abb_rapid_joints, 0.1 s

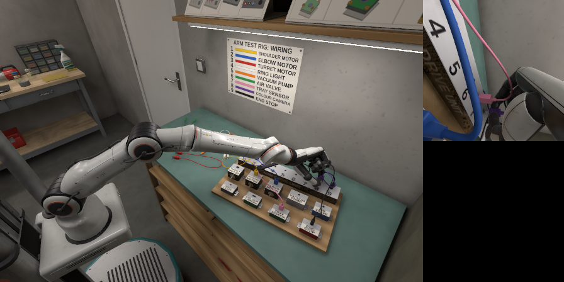R joints 24 55 56 -164 -11 109, 912 -395 72, 32 -68 -66, 92 38 5, 0, tips 21 53 155, 26 80 158, 9 65 87, -15 62 78, -32 60 71. Torso joints 479. Base. Camera 273 -674 731, 38 70 -60, 85 -52 -7
MoveAbsJ [23.6,54.5,55.8,-163.8,-11.2,108.6], vmax, fine, tool0;
g_MoveTo 0.0;
Set_thumb [21.5,52.6,154.7];
Set_index [25.7,79.7,157.8];
Set_middle [9.4,64.6,87.4];
Set_ring [-14.6,61.7,77.8];
Set_little [-32.3,60.1,70.9];
Set_torso [479.4];
Set_base [0.0,0.0,0.0];

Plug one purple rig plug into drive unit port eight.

MoveAbsJ [23.6,54.5,55.9,-163.8,-11.1,108.6], vmax, fine, tool0;
Set_thumb [25.2,63.9,149.6];
Set_index [27.7,67.8,151.7];
Set_middle [9.4,64.6,88.5];
Set_ring [-14.6,61.7,79.0];
Set_little [-31.2,60.1,72.0];
Set_base [0.0,0.1,0.0];
